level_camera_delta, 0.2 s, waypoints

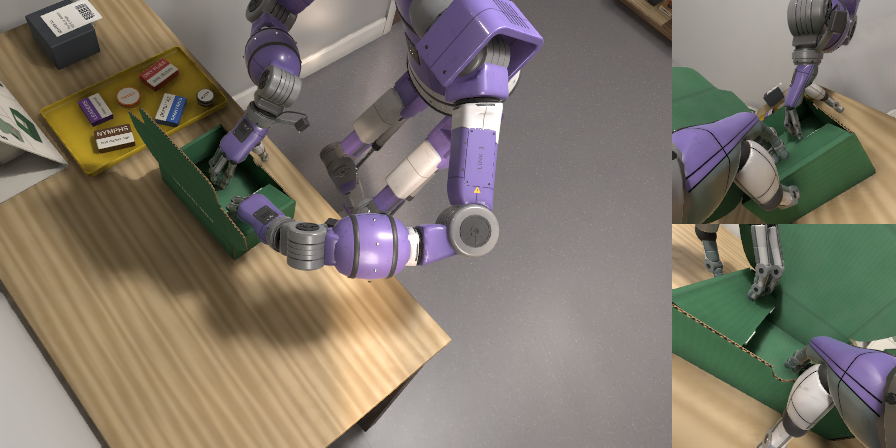R -55 1183 788, 2 100 1, -77 2 -64, 96, tips 16 -12 123, 21 104 125, 4 107 125, -12 107 122. L -22 1132 630, -20 96 22, 65 29 -70, 40, tips 15 -21 124, 21 -75 125, 4 -77 125, -12 -76 122. Base. Camera 1201, 11 87 49, 99 -13 0

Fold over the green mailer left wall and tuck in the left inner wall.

R503509502503499496500t500500500i500502500m502495502r500500500 L502508500488501489494t500496499i500502500m500503500r500505500 B500500500
